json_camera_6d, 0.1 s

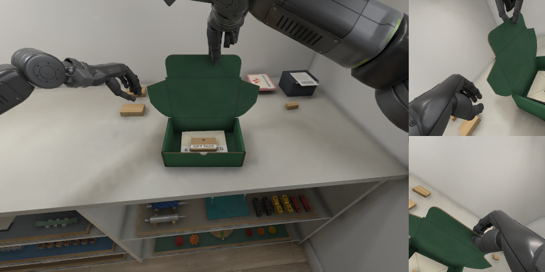R 28 -199 462, 0 56 83, -1 -83 56, 0, tips 15 42 124, 22 54 125, 7 53 125, -10 40 61, -21 39 55. L -214 -127 549, 30 47 83, -45 84 -31, 9, tips 15 -35 124, 21 -59 126, 4 -58 125, -12 -60 122, -28 -62 109. Base. Head 0 36. Camera 1274, 0 -71 -71
{"right": {"position": [0.028, -0.199, 0.462], "rotation": [-1.000, 0.010, -0.011, -0.015, -0.831, 0.556], "gripper": 0.000, "thumb": [0.015, 0.042, 0.124], "index": [0.022, 0.054, 0.125], "middle": [0.007, 0.053, 0.125], "ring": [-0.010, 0.040, 0.061], "little": [-0.021, 0.039, 0.055]}, "left": {"position": [-0.214, -0.127, 0.549], "rotation": [0.841, 0.282, -0.462, -0.452, 0.835, -0.313], "gripper": 0.009, "thumb": [0.015, -0.035, 0.124], "index": [0.021, -0.059, 0.126], "middle": [0.004, -0.058, 0.125], "ring": [-0.012, -0.060, 0.122], "little": [-0.028, -0.062, 0.109]}, "base": [0.000, 0.000, 0.000], "head": [-0.001, 0.630]}

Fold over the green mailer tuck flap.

{"right": {"position": [0.028, -0.191, 0.458], "rotation": [-1.000, 0.013, -0.009, -0.015, -0.911, 0.413], "gripper": 0.000, "thumb": [0.021, 0.079, 0.102], "index": [0.019, 0.035, 0.115], "middle": [0.005, 0.032, 0.112], "ring": [-0.010, 0.040, 0.060], "little": [-0.021, 0.039, 0.053]}, "left": {"position": [-0.214, -0.127, 0.549], "rotation": [0.841, 0.282, -0.462, -0.452, 0.835, -0.314], "gripper": 0.009, "thumb": [0.015, -0.035, 0.124], "index": [0.021, -0.059, 0.126], "middle": [0.004, -0.059, 0.125], "ring": [-0.012, -0.060, 0.122], "little": [-0.027, -0.061, 0.109]}, "base": [0.000, 0.000, 0.000], "head": [0.001, 0.629]}
